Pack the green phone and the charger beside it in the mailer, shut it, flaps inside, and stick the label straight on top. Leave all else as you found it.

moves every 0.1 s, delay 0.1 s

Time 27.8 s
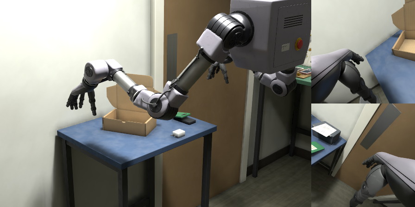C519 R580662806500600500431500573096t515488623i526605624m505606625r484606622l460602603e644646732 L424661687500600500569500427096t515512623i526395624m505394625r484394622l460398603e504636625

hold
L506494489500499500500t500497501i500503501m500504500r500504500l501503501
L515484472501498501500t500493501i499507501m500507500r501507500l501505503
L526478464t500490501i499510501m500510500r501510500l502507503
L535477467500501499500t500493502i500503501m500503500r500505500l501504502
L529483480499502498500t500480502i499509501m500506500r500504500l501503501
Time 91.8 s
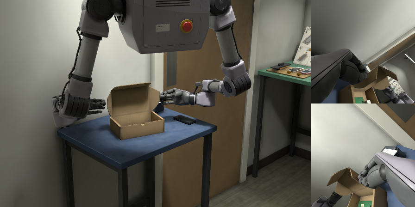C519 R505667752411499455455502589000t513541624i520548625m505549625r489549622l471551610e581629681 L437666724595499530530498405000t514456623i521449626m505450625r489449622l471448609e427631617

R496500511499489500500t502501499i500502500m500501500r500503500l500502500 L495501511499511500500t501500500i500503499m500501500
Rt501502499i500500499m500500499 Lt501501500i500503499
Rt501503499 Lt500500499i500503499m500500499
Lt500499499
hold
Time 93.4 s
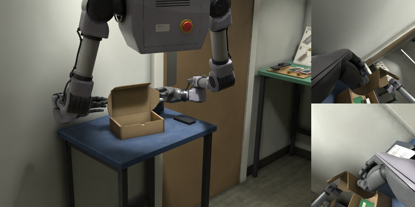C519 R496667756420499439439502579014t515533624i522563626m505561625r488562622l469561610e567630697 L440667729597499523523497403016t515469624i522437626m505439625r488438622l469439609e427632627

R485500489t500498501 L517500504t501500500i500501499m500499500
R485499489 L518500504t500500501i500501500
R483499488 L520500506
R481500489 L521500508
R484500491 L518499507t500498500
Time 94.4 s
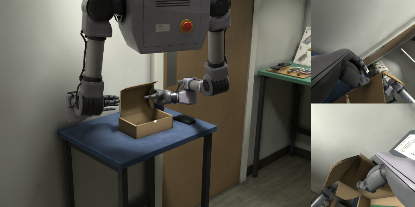C519 R484667748421499439439503579018t515530625i522563625m505563625r488564622l468564610e561632689 L453667733597499523523497403017t515469625i522437626m505437625r488437622l468436609e438634630

hold
Rt501500500i500497500m500497500r500496500l501495500 Lt500495500i500505500m500503501r500503500l501503500
Rt500499500i500495500m500500501r501494500l501494500 Lt500496500i499506499m500504500r500505500l501505500
Rr500499500l501496500 Lt500496500i499507499m500505500
Ri499495500m500501500l500500499 Lt500495500i499506500m500506500r500505500l501505500
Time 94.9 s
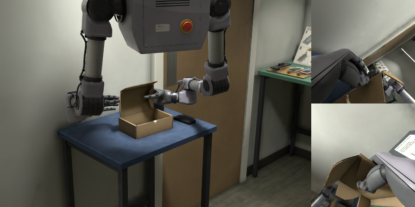C519 R484667749420499439439502580017t515529624i522561625m505562626r488561622l469561610e561632690 L453667733597499523523497403011t515466624i521441626m505439626r488439622l469438609e438634630

Rt501509498i500498499m500497499r500498499l500498499 Lm500505500r500505500l501505500
Rt501516496i500495498m500495498 Lt500496500i500505500m500505500r500505500l501505500
Rt502522493i499491496m500494497r500497499l500499500 Lt500495500m500505500r500505500l501505500
Rt501516494m500496498r500497499l500499500 Lt500499500m500501500r500504500
Rt501509497i499491497m500497499 Lt500493498i500505499m500502499
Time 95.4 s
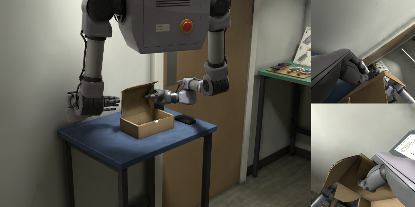C519 R484667748420499440440502580007t515536623i521558625m505559625r488559622l469559609e561633689 L453667733597499523523497403000t515461624i521448626m505446626r489446622l470445609e438634630

Ri499491496m500497499 Lt501486495i499508497m500504498
Ri499491497m500497499 Lt502479491i499512495m500506497
Rt501508497m500497499 Lt502488496i499507497m500503499
Lt501498499i500503499m500501500
Rt501509497 Li500503499m500501500
L500500498500499500500t501498499i500502499m500500499
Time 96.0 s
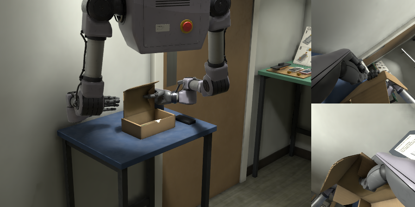C519 R484667749420499440440502580000t515541621i521554624m505556623r488557621l469559609e561633689 L453667734597499523523497403000t514458624i521448626m505449625r489449622l471448609e438634630

Rm500497499 L499500489501494501500t501501500i500499500m500497500r500497500l499497500
L498500479502488501500t500507500i501492500m500492500r499492500l499495500
L498500474502485501500t500511501i501488501m500489501r499489500l498491500
R500500499 L499500474502485501500t500510500i501489500l499494500
L500500478502487501500t500505500i500495499r500495500l499494500
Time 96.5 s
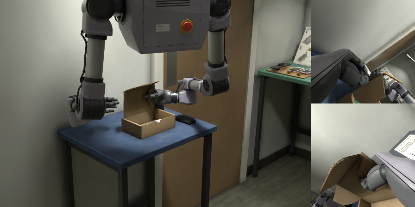C519 R484667749420499440440502580000t515541622i521554624m505556623r488557621l469559609e561632690 L452667726592501539539500408011t515466624i522439626m505440625r488440622l469441609e441633617

L501500482501488500500l499496500
L506500494501493500500r500499500
L512500505
Ri499492497m500496499r500499500 L514500512
L513500512
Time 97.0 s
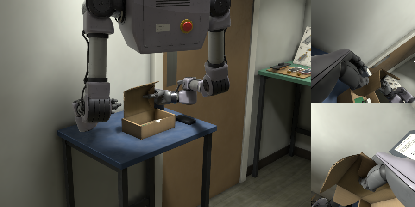C519 R484667748420499439439502580000t515541622i521554624m505556623r488557621l469559609e561633689 L455667722586501552552502414017t515469624i522437625m505438626r488437622l468436609e447631607

L514500511
L514500510
L515500510
L516500510
Rt501509498m500496498r500499500 L516500511t501500501
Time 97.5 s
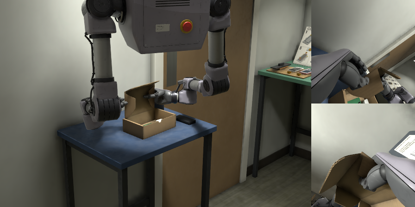C519 R485667749420499440440502580000t515541622i521554624m505555624r488557621l469559609e561632690 L461667727586500551551502414016t515469624i522437625m505438626r488437622l468436609e455632612

L516499513
L510499510500499500500
Rt501509497i499491497m500494498r500498500
hold
Lt500497499
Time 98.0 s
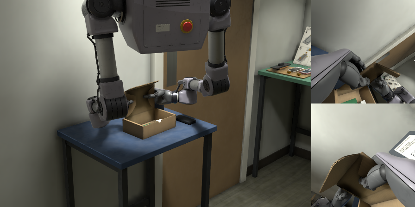C519 R484667749420499440440502580000t515541623i521554624m505555624r488556621l469559609e561632690 L466667731586500552552502414019t515471625i522437625m505438626r488437622l468436609e460633616

Lt500496499
Ri499490496m500494496r500497499
Lt500496499
hold
Lt500496499
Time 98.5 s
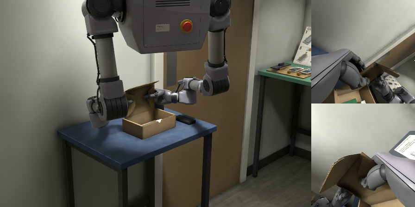C519 R484667749420499440440502580000t515541623i521554624m505554624r488555621l469559609e561632690 L466667731585500552552502415018t515470625i522437625m505438626r488437622l468436609e460633616

Lt500496499
L500500500
hold
Li500499500m500501499r500501500
Lt500499500i500502501m500505500r500504500l501504500
Lt501500500i500503500m500505500r500505500l501505500
Lt501500500i500505500m500505500r500505500l501505500
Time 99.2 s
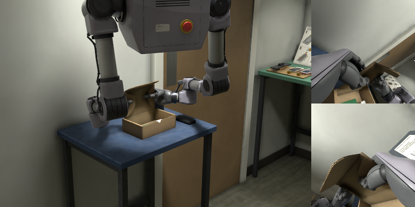C519 R484667749420499440440502580000t515541623i521553624m505554623r489555621l469559609e561632690 L466667731585500552552502415016t515469624i522437626m505440625r488439622l469438609e461632616

Lt500499500i499506500m500506500r500505500l501505500
Lt500499500r500505500l501505500
Li499505500m500500499r500505500l501505500
Ri499492497m500494497r500497499 Li499506500m500499499r500504500l501504500
Lt500492498i500503499m500504499r500502499l501505500
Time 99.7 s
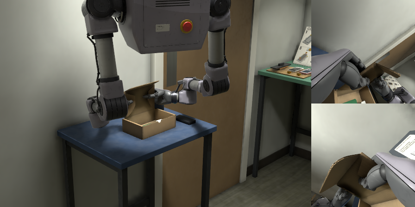C519 R484667749420499439439502580000t515540623i521553624m505554623r489555621l469559609e561632689 L466667731585500552552502415012t515471625i521444626m505444626r489446622l470446609e460633616

Lt501484496i500506497m500506499r500503499
Lt502477492i499509495m500508497r500503499
Lt502480493r500503499
Li499510496m500507497r500503499l500501500
Lt502483494r500504498
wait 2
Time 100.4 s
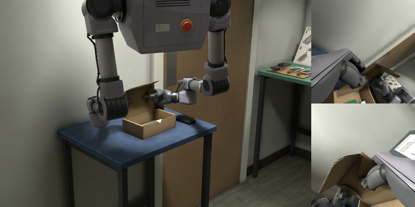C519 R484667748420499439439502580000t515540623i521553624m505554623r489555621l469559609e561633689 L466667731585501552552502415003t515465624i521447625m505448625r489449621l471451610e461633616

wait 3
L501500499
hold
Rt501511496m500494497r500497498
hold
R501500501t501508498i500495498m500496498r500498499 Lt502488496i500506498m500505498r500502499
R503500502t500502499i500499499m500499499r500499500 L499500499t500496499i500502499m500501499r500501500
R506500506t500499500i500501500m500501500r500501500 L498500498t500501500i500499500m500499500r500499500
R511500512r500501500l500501500 L495500495l500499500
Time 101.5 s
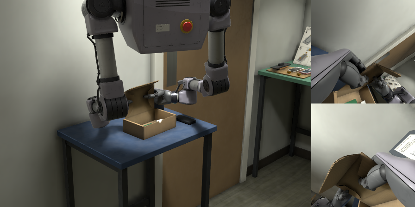C519 R485667749420499439439502580000t515539623i521554625m505554624r489555621l469559609e561632690 L466667731585500552552502415004t515466624i521447625m505447625r489449621l471451610e461632616

R517500518i500501500m500501500r500501500l500502500 L492500493t500501500i500499500m500499500r500499500l500498500
R520499521t500500499i500501500m500501500r500502500 L490501491r500499500
R523499524t500498500i500503500m500504500r500504500l499504500 L487500488t500502500i500497500m500497500r500497500l499496500
R523498524t500492500i501510500m500509500r499509500l499507500 L485500486t500506500i501491500m500490500r499492500l499494500
R522497524t500487501i501516500m500513501r499510500l498509500 L483500485t500509500i501488500m500487500r499487500l497486500
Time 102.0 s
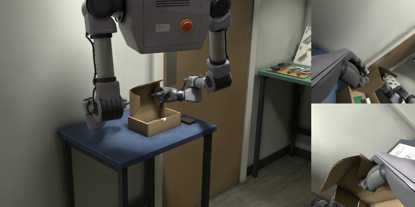C519 R493667758420499440440503580006t515535623i521556625m505557624r488557621l469561609e565629699 L462667727585501552552502415008t515468624i521445625m505445625r489446621l471449609e456632612

R523496526t501482500i502517500m500513501r499510500l498510500 L479500483t500511500i501486500m500486500r499484500l496483500
R524495528t501481499i501512500m500512501r499508500l498511500 L476500481
R524494530t501481498i501509500m500511500r499512500l498511500 L473500479t500503500l498492500
R521492527500498499500t501482498i501509500m500511500r499516500l498511500 L477498479500501499500l499496500
R513486513500493496500t501484498i501510500m500511500r499515500l498511500 L501490480500504499500t500499500
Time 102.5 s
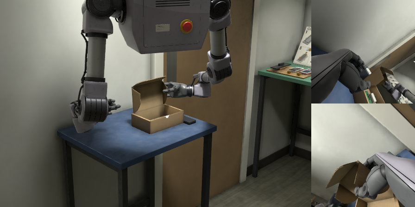C519 R506664772420499440440502580051t515510623i523577625m505576625r487573621l466577609e567622715 L450667717585501552552502415036t515480624i523429625m505429625r487429621l467430609e443630603

R506482499501488492500t501487499i501511501m500511501r499512500l498509499 L526482481500507499500
R505482490501487490500t500495501i501511500m500511500r499509500l498508498 L539478479498509499500
R503484489502487489500t499500502i501509500m500510500r499508500l499506498 L538477480496510500500
R501486489502488488500t499504503l499505498 L533480481494512501500
R502489489502490487500m500503500 L529486483492512502500
